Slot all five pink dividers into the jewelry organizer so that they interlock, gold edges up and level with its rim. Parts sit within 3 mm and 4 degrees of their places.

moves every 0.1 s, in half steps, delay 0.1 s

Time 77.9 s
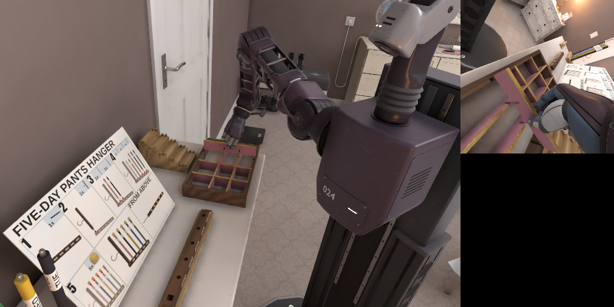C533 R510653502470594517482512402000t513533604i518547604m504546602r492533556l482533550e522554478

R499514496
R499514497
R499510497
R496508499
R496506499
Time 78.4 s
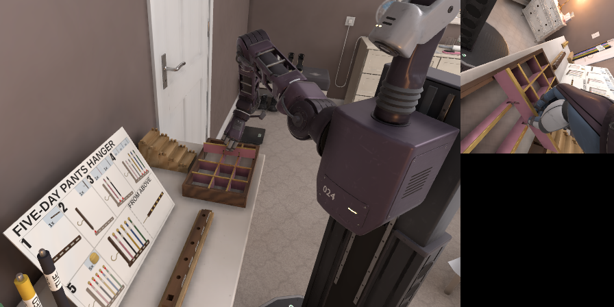C533 R510656502470594518483513402000t513533604i518547604m504546602r492533556l482533550e522557479

R497508497501500503500
R501510496501500504500
R503510497503500505500
R503506497
hold
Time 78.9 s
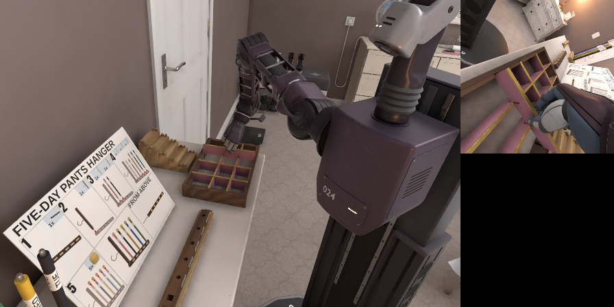C533 R510658502467593519482513402000t513533604i518547604m504546602r492533556l482533550e522559479

hold
hold
R501506498499500502500
R501512498
R499522497
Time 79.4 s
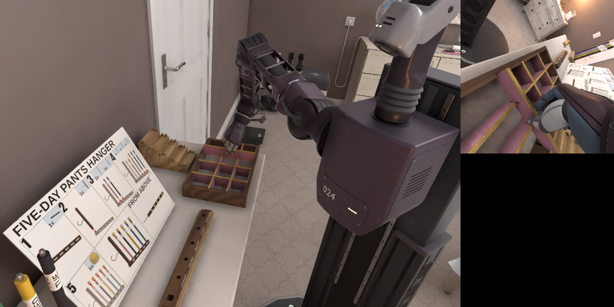C533 R510659502467592519482513402000t513533604i518547604m504546602r492533556l482533550e522559479

R499526497
R499530496
R499526497
R501518498
hold
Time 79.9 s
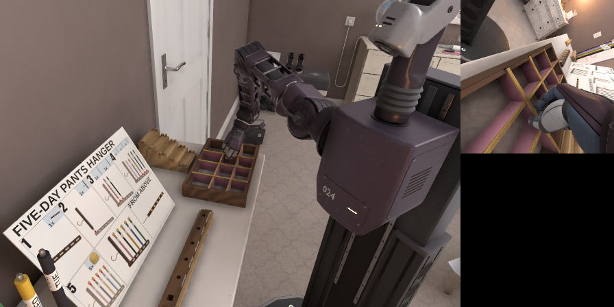C533 R510665502466592518482513402000t513533604i518547604m504546602r492533556l482533550e520565480

hold
Rm500495498
R499500497
Rt500506498i500497499m500497499
Rt499500500i500499500m500500499
Rt500498500i500502500m500502500
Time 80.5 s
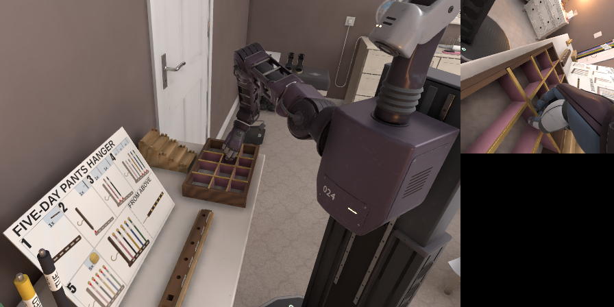C533 R510666502466592519482513402001t513533604i518547604m504546602r492533556l482533550e520566480

Rt500496500i500504500m500504500
hold
Rt500496499
Rt500497500i501501501m501501502
Rt500497500i501501501m501502502
